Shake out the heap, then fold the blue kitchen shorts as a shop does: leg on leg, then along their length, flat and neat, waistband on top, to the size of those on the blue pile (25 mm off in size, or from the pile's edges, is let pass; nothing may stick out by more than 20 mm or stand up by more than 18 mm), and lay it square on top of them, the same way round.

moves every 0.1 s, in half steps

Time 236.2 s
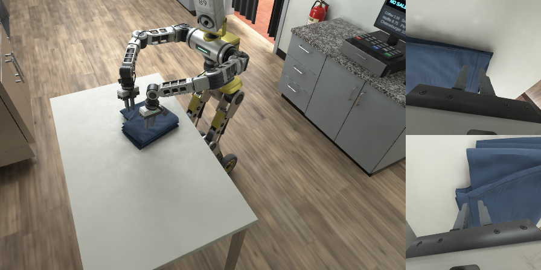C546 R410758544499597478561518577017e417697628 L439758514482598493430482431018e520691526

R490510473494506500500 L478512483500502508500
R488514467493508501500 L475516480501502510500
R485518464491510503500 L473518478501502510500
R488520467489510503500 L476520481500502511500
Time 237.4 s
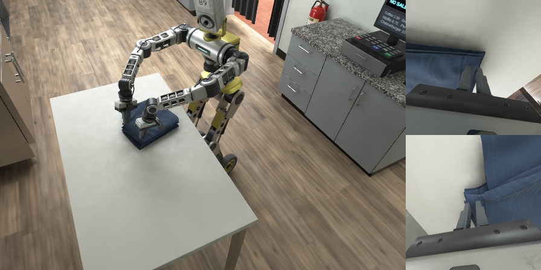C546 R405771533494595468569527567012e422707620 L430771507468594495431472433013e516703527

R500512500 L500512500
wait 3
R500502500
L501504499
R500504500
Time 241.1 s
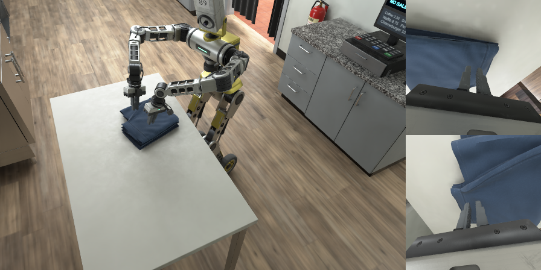C546 R418757548494594466569529567012e413692637 L442757523466594495431472433013e531689521

R553496557499500499500 L547496563
R550500554497500500500 L546500559500500503500e533474496
R547502554499500501500 L547502557499500501500
R547502554499498501500 L546502559497502503500
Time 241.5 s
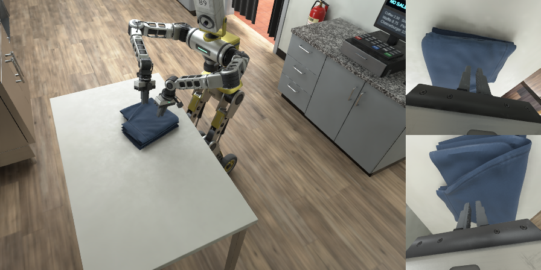C546 R429756560494593464569530566012e410689646 L452756536464593495432470433013e538684520

R549504553497498503500 L546504556
R549506550497500503500 L545506554500500503500
R546508547499500501500 L542506551499500504500
R539508543499500501500 L538508544
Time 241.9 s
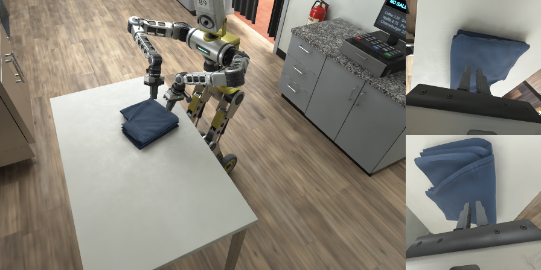C546 R440757571492592462568533566012e408687652 L462757548461592493432467434013e543682519

R531508534499500501500 L531508537499500501500
R522506526e500496506 L522506526
R515506516500500500500e500494503 L515504516
R508504506 L507502507
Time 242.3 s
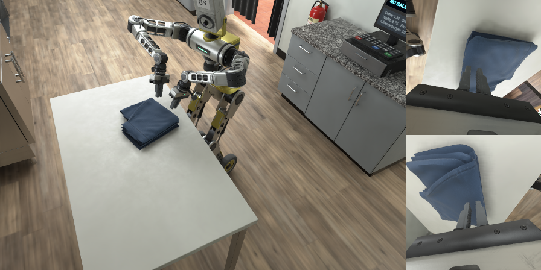C546 R445759577492591460567535565012e408687654 L468759554461592493433466434013e544682519

R503502503
hold
R500500500
hold
R501500496500500497500 L499502499501502499500
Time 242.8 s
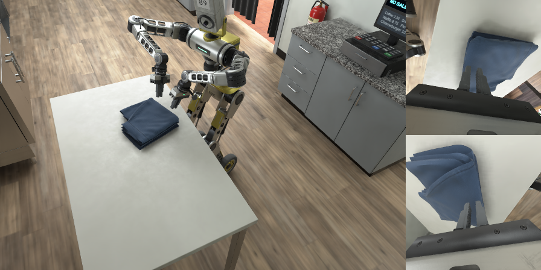C546 R445759578492592461567534565012e408687654 L468759554461592493433466434013e544682519

R501502493503500494500 L499502496504502499500
R500504489506500492500 L499504493509500494500e503498500
R502506484509500489500 L499506490511500492500
R504508482509500486500 L497508489513500490500
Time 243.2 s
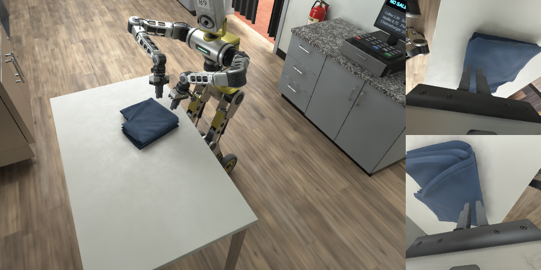C546 R446760575497593464569528567012e408688652 L467760553464593499431473433013e545682519

R504510479512498483500 L497510489517500489500
R506514480513498482500 L497514489519500487500
R504516484512500480500 L499516490519502487500
R504516490512500480500 L500516494519502487500
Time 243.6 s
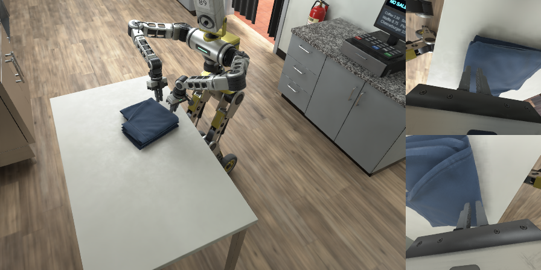C546 R447763571511596472571512569012e408692648 L467763550473596512429489431013e545686518

R504518493513500482500 L500518497519500487500
R504520496509500489500 L500520500511500492500
R501522499503500494500 L500522500504500496500
R500524503 L501524501
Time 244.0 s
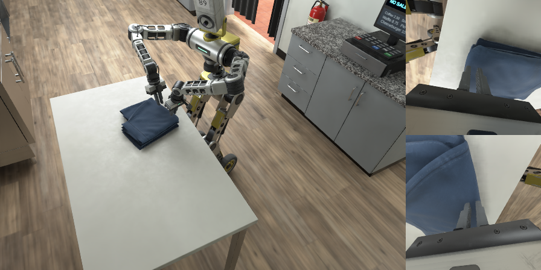C546 R448766570520596479572501569012e408696646 L467766550479596521428499430013e543691517

R499526501 L500526500
R500526500 L499524499500500500500
R500522500 L501522499
R500516500 L500516500
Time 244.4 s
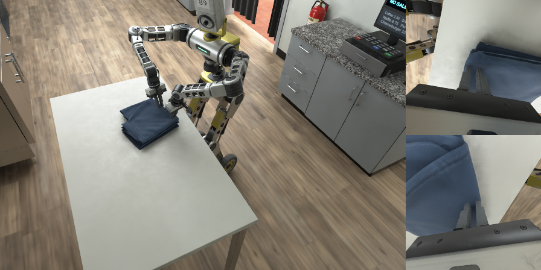C546 R447772570520596479572500569012e408699645 L467772550480596521428500430013e542693517

R500510500 L500512500
R500508500
hold
hold
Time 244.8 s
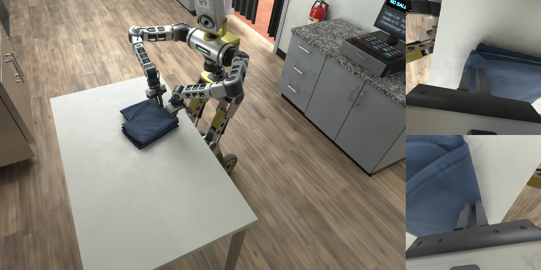C546 R447773570520596478572501569012e408699645 L467773550479596521428500430013e542694517

hold
R501500501 L500504500
R501496501 L500498500
R500490500 L500492500
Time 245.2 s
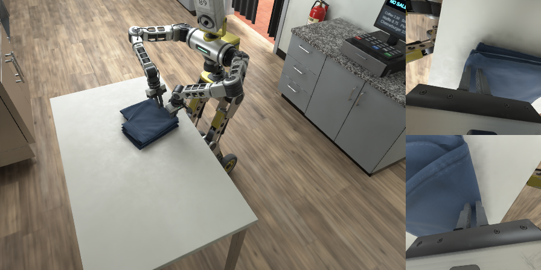C546 R448772570520596478572501569012e408699645 L467772550480596521428500430013e542694517

R500484500 L500486500e501486501
R500478500 L500478500
R500476500 L500476500
R499476501 L500478500
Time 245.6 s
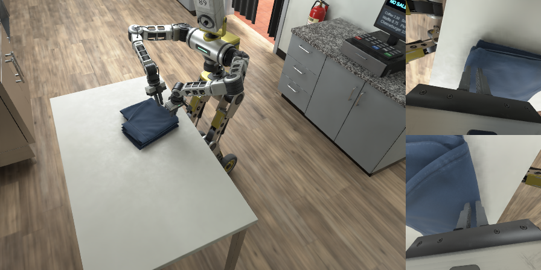C546 R448768570520596478572501569012e408697646 L467768550480596521428500430013e542691517

R497478503 L497478503
R486480514e497486517 L486480514
R474484525e493488532 L476484527
R470492532e491496539 L469492534
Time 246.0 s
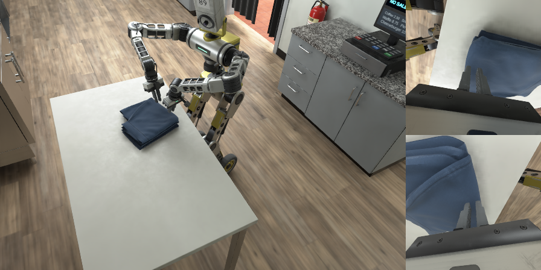C546 R444764574520596478572501569012e407694650 L463764554480596521428500430013e540689518

R469502534e492500538 L467500532
R471510528 L471508528
R477516522 L477514522
R487520513 L489520514
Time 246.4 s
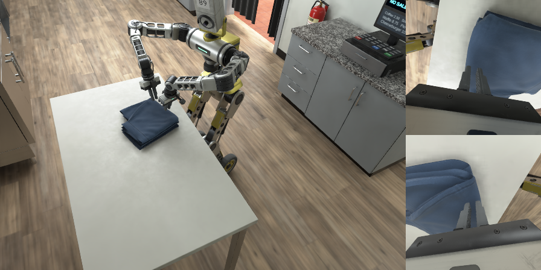C546 R438766580520596478572501569012e406695658 L458766560480596521428500430013e532689521

R496520504 L496522504
R500522500 L500522500
R500522500 L500522500
R500520500 L500522500
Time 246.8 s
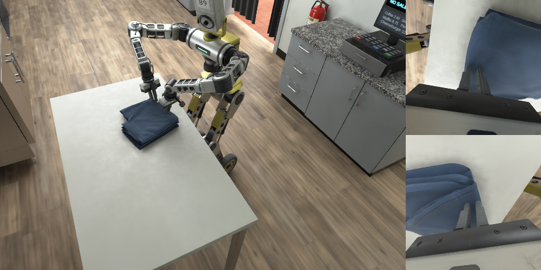C546 R438770580520596479572500569012e406697658 L457770560480596521428500430013e530692521

R500518500 L500518500
R500514500 L501514499
R500510500 L501510499
R500506500
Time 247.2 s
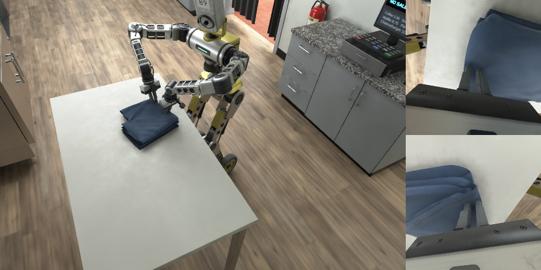C546 R438773580520596478572501569012e406699657 L457773560480596521428500430013e530693521

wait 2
R500500500 L500500497
R500494500 L500496497
R500486500 L500490500
R500480500 L500482500
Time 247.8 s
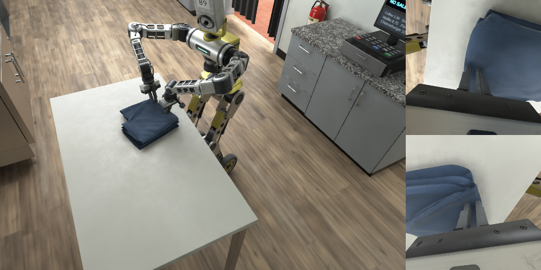C546 R438772580520596478572501569012e406698658 L457772560480596521428500430013e530693521

R500476500 L500474500e504480501
R500474500 L500472500
R500476500 L500476500
R500480500500500503500 L500480500497500503500
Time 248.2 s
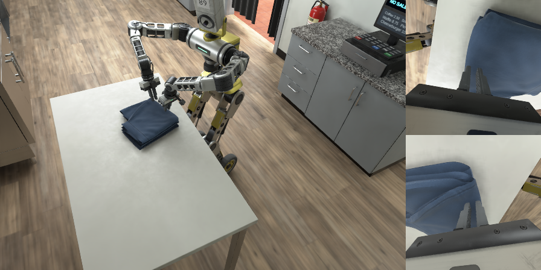C546 R438767580520596478572501569012e406696658 L457767560480596521428500430013e531689521

R500484500494500511500 L501484499490500507500
R500488503490500518500 L503488497482498510500
R501490504487502521500 L509490497479498512500
R504490507487502521500 L514490500477498514500
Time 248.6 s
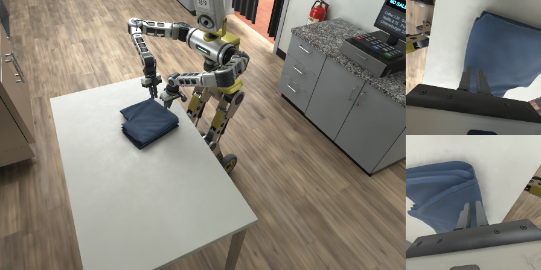C546 R438763581509596472571514569012e406693660 L458763559473596509429487431013e532684522

R508492511488502522500 L521492502477498514500
R511492514490504524500 L525492503477498511500
R514494517490504524500e504482493 L530492502477498511500
R518494521490502524500 L533494502476498512500
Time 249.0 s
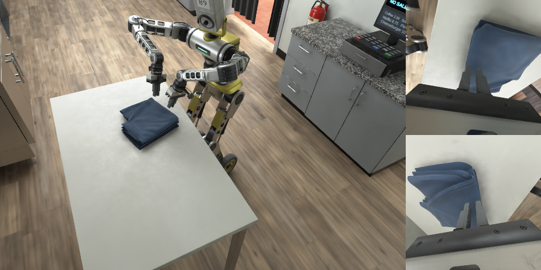C546 R440762584492592463569532565012e406690661 L464762560463593494433468433013e535678523

R520494523491502523500 L537494503477498511500e500480508
R520496523490502521500 L537494506479498510500
R518498521491502517500 L532496505482498510500
R515498519493502513500 L527498505486498508500
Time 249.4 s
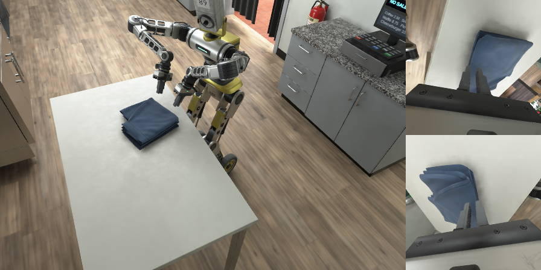C546 R445760589477587456563548561012e407689659 L472760561455587479437452438013e535676524

R510498513494500511500 L521498502489500506500
R506498509496500507500 L514500503493500504500
R504500504 L507500501
hold
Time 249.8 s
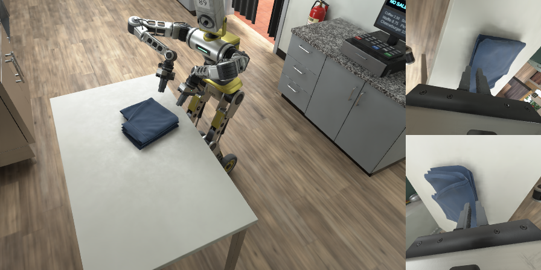C546 R446760591472584453561553559012e407690657 L475760561452584474439447441013e534676524

hold
hold
L500500494501500496500
L499500487503500494500
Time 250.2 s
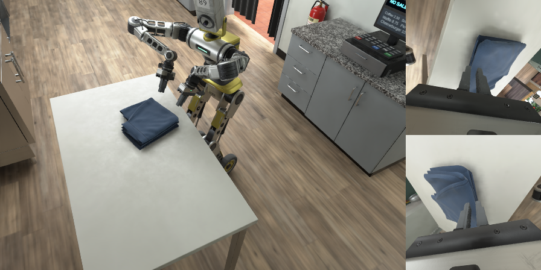C546 R446760591472584453561553559012e407690657 L475760560454585474438448441013e535676524

L497500480506500492500
L496500473510498487500
L496500467513498485500
L495500463513500482500
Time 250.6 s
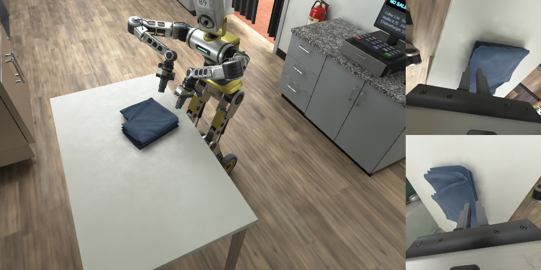C546 R446760591472584453561553559012e407690657 L474760554463591481434460436013e540675523

L495500463514500480500e518488502
L495500466516498479500
L495498469516498479500
L496500473517500480500
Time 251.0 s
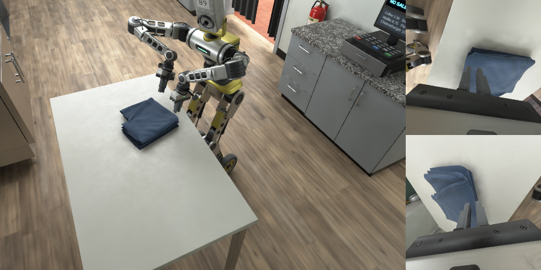C546 R446760591472584453561553559012e407690657 L473760547478597492430478432013e543674523

L497502477516500482500
L497504480513500482500
L495512483510500485500
L493520484509500489500
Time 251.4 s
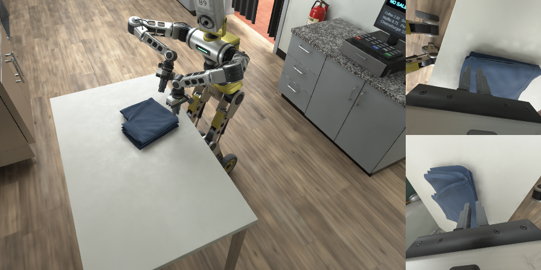C546 R446760591472584453561553559012e407690657 L472762543490599502428494431013e541678522

L496526487507500490500
L497528491506500492500
L499526496
L500526500
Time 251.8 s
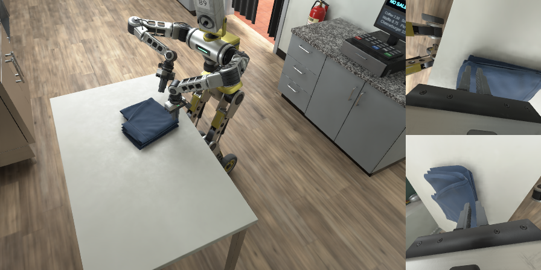C546 R446760591472584453561553559012e407690657 L471768541495600505428500431013e537682521

L500528500
L499526499
L500522500
L500518500
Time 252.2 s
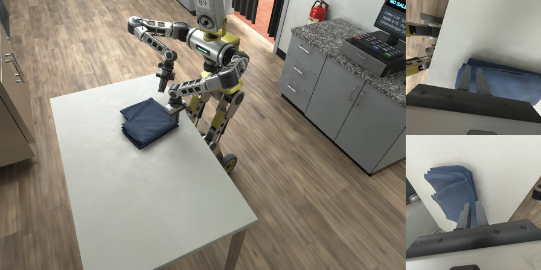C546 R446760591472584453561553559012e407690657 L471773541495600505428500430013e536685521

L500516500e491500503
L501514499e491500503
hold
hold
L501502499
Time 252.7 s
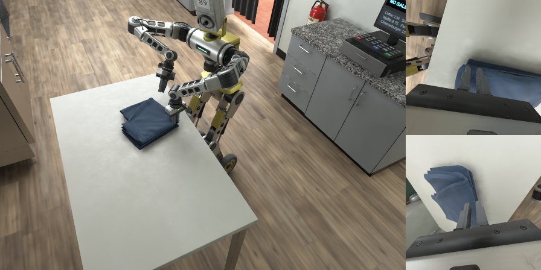C546 R447760591472584453561553559012e407690657 L471774541495600505428500431013e535685521

L501496499
L500490500
L500482500
L500474500
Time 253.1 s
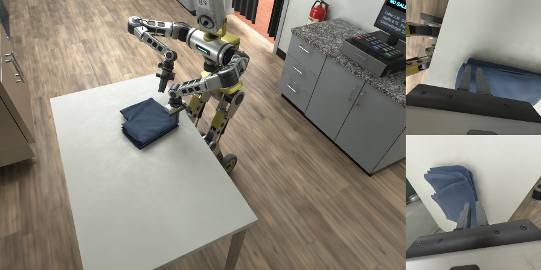C546 R446760591473584453561553559012e407690657 L471772541495600505428500431013e536684521

L500470500
L500470500
R500500500501500501500 L500470500499500501500
R499498501504502499500 L500474503493500507500
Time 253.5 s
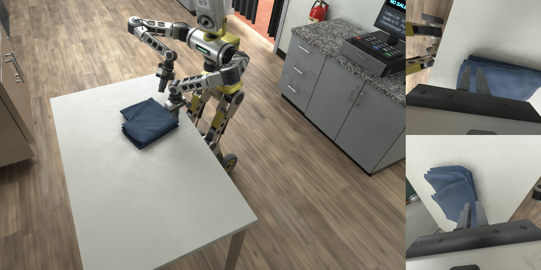C546 R446760591472584453561553559012e407690656 L471765541494600504428499431013e538681521

R497496503506502497500 L503476506489500514500
R497496506507500496500 L507476513486500517500
R496494507506500494500 L510476518486500517500
R491490508506500494500 L514478526486500517500
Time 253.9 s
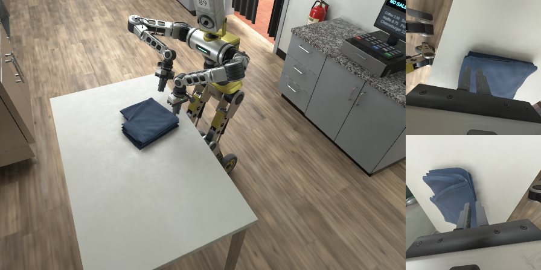C546 R446759591474587457562549561012e407688658 L472760543484599496429486431013e543675522

R490488510507502496500 L518480530486500517500
R490486510506502497500 L522482534487500515500e523496497
R490486510506500497500e503482520 L522484537488500517500
R491486508506500497500 L521488533489500514500
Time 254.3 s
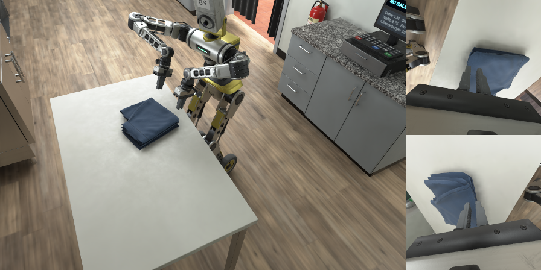C546 R444757594476589461564544562012e407685663 L476756550472595486432470434013e547673523

R493488507 L517490528490500510500
R494492506503500497500 L512494521493500507500
R496494504 L510496513497500506500
L506498506
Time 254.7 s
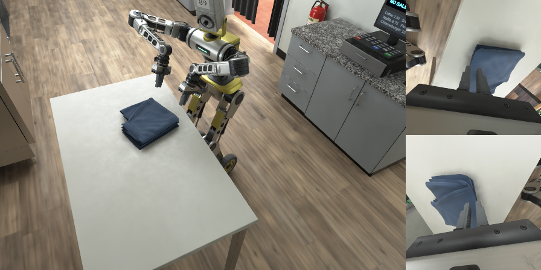C546 R442754595478591464565541564012e407684666 L480754556464591479434460436013e547671523

L501500501500500500500
hold
hold
R499492504503500500540 L503492497501500499540
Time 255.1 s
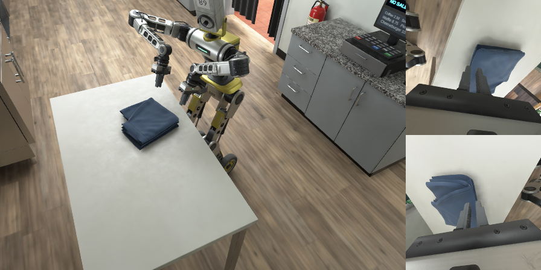C546 R442754595478591464565541564012e407684666 L480754556464591479435459436013e547671523

R496484507504502499540 L507484496501500496540
R494472511506502497540 L510472493503500494540
R491464514507500496540 L511464492504500493540
R490460515509500494540 L516458490503498492540
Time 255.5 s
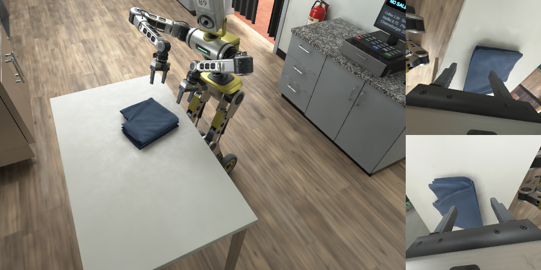C546 R441748598480593468567537565090e408681670 L482748554467593481433463435088e552669524

R488458517509502494520 L518456490504498490522
R490456518509502494500 L517456489506500492500e535484510
R491456517509500494500 L517458489506500492500e531486509
R491458517509500494500 L517458492504500490500e525492506
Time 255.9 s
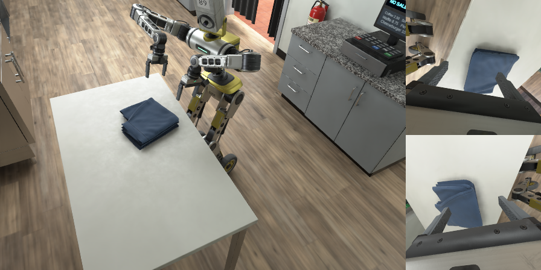C546 R439738601484595474568530567110e409678676 L486738552474595485431470434110e560665525

R490462515509502497500 L514462492503498492500
R493470513507502499500 L510472493503498494500
R496480507504500499500 L509480494503500494500
R497492503503500497500 L504490496
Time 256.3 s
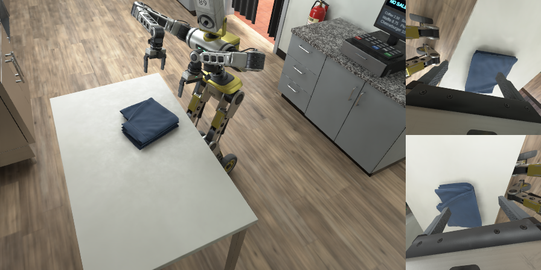C546 R437732604486597479569525567110e411676679 L489732551478597487430475433110e564665526

R499498501
hold
hold
hold
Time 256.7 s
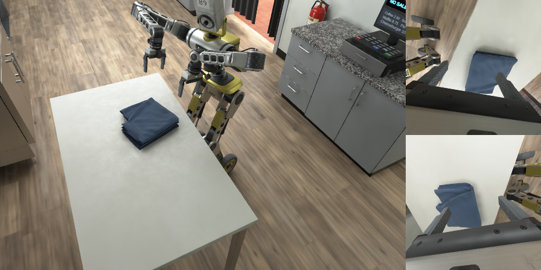C546 R437731604487597480570524568110e411676679 L489731550479597487430476433110e564665526

hold
hold
hold
hold
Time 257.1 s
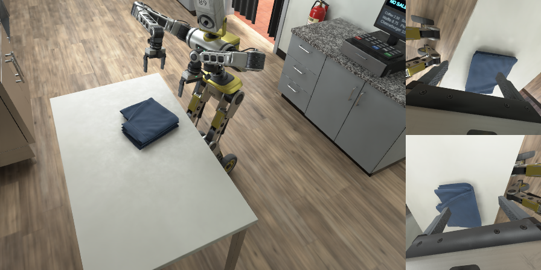C546 R437732604487597480570524568110e411676679 L489731551479597487430476433110e564665526

hold
hold
hold
hold
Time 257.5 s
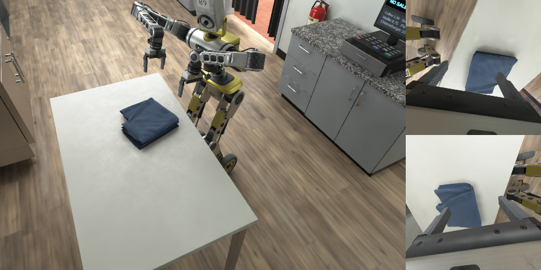C546 R437732604487597480570524568110e411676679 L489731551479597487430476433110e564665526

done
